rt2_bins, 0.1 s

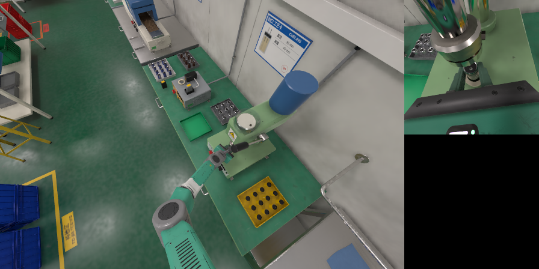R 416 -325 170, 21 -78 -59, -96 -27 1, 28. Base. Camera 253 -29 998, 37 -20 -91, -48 -88 0

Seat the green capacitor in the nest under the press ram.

0 128 128 125 128 128 128 255 128 128 128
